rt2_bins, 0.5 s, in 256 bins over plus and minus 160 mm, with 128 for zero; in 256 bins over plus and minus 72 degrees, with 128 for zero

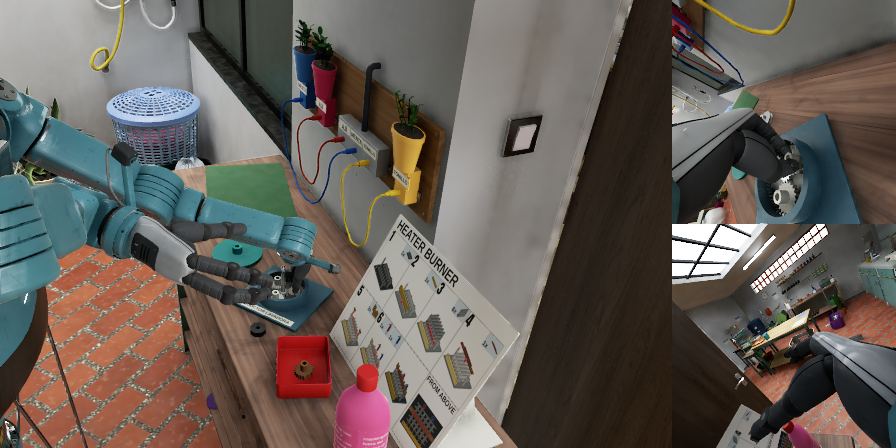R 507 -108 449, 92 30 -25, 31 -95 -3, 96, tips 15 -12 123, 21 106 124, 4 106 125. L 571 341 44, -14 2 -99, -14 -99 0, 1, tips 16 -36 124, 16 -59 125, 7 -45 63. Base. Camera 559 -697 877, 7 84 -54, 100 -6 5

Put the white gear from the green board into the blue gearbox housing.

0 128 128 128 128 128 128 0 128 128 128 128 128 128 128 128 128 128 128 125 128 128 128 242 127 141 132 126 114 133 128 128 128 128 128 128
